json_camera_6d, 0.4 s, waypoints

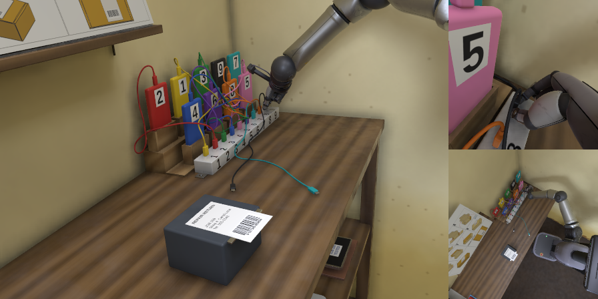R 133 -138 1297, -37 72 59, 48 -40 78, 2, tips 12 30 104, 13 51 105, 6 38 53, -8 36 47. Base. Camera 419, -8 -92 -38
{"arm": {"position": [0.133, -0.138, 1.297], "rotation": [-0.800, -0.568, 0.193, 0.475, -0.403, 0.782], "gripper": 0.002, "thumb": [0.012, 0.030, 0.104], "index": [0.013, 0.051, 0.105], "middle": [0.006, 0.038, 0.053], "ring": [-0.008, 0.036, 0.047]}, "base": [0.000, 0.000, 0.000]}

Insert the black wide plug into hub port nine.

{"arm": {"position": [0.133, -0.134, 1.298], "rotation": [-0.798, -0.568, 0.199, 0.470, -0.381, 0.796], "gripper": 0.000, "thumb": [0.016, 0.060, 0.089], "index": [0.019, 0.021, 0.088], "middle": [0.006, 0.038, 0.053], "ring": [-0.008, 0.036, 0.047]}, "base": [0.000, 0.000, 0.000]}
